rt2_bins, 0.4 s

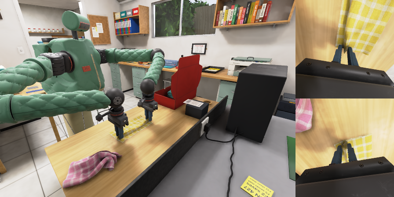R 641 -372 26, 0 0 -100, -93 36 0, 18. L 721 -168 24, 0 0 -100, -93 36 0, 18. Base. Camera 1003 -838 468, -36 85 -39, 92 38 -2

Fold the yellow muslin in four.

0 118 132 127 128 128 128 213 119 131 128 128 128 128 213 128 128 128
